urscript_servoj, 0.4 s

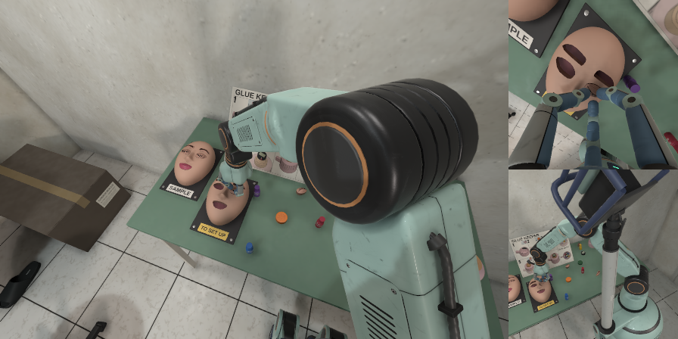R joints -45 35 94 -2 41 127, 362 404 100, -1 10 -99, 15 -98 -10, 12, tips 0 -14 146, 12 7 146, -12 7 147. Torso joints 268. Base. Camera 42 233 707, 55 18 -82, 31 -95 0
servoj([-0.7808, 0.6161, 1.6439, -0.0369, 0.7116, 2.2228])
rq_move(233)
set_thumb([0.000, -0.014, 0.146])
set_index([0.012, 0.007, 0.146])
set_middle([-0.012, 0.007, 0.147])
set_torso([0.268])
set_base([0.000, 0.000, 0.0000])

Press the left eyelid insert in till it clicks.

servoj([-0.7831, 0.6380, 1.6395, -0.0553, 0.7019, 2.2400])
rq_move(255)
set_thumb([0.000, -0.008, 0.146])
set_index([0.006, 0.003, 0.147])
set_middle([-0.006, 0.003, 0.147])
set_base([0.000, 0.000, -0.0001])
